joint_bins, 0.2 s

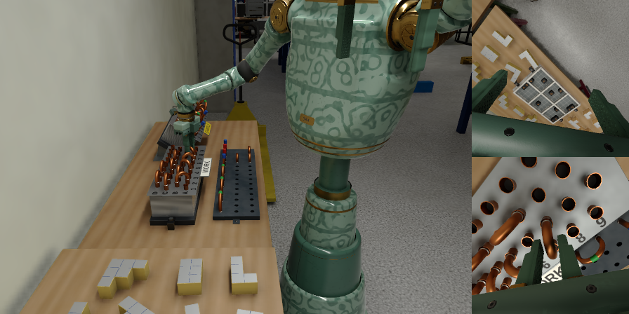R joints -3 46 -6 90 76 -99 -83, 318 -468 147, -2 0 -100, -89 -45 1, 21. L joints -21 131 26 88 163 -109 51, 414 413 636, 0 0 -100, -1 100 0, 110. Torso joints 572. Base. Camera 848 739 727, -47 -77 -43, -85 53 -2

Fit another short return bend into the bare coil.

128 129 128 128 129 127 128 62 127 129 128 128 128 128 128 255 128 128 128 128
